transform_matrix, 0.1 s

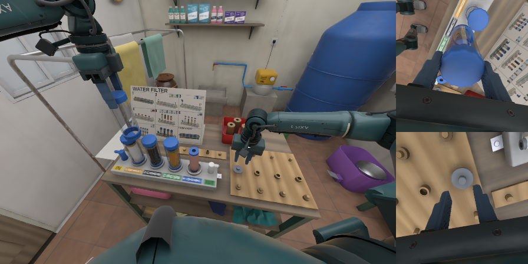R 399 -275 99, -1 1 -100, 49 87 1, 34. L 506 135 378, 0 0 -100, 99 -11 0, 57. Base. Head -13 42. Camera 111 -18 563, 72 -17 -67, -22 -98 0
right matrix: -0.872 0.490 -0.006 0.399 0.490 0.872 0.010 -0.275 0.010 0.006 -1.000 0.099; gripper: 0.034
left matrix: 0.112 0.994 -0.003 0.506 0.994 -0.112 -0.003 0.135 -0.003 -0.002 -1.000 0.378; gripper: 0.057
base: 0.000 0.000 0.000
head: -0.224 0.733

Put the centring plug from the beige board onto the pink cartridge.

right matrix: -0.871 0.491 -0.008 0.400 0.490 0.871 0.010 -0.274 0.012 0.004 -1.000 0.081
left matrix: 0.112 0.994 -0.002 0.506 0.994 -0.112 -0.003 0.135 -0.003 -0.002 -1.000 0.378; gripper: 0.047
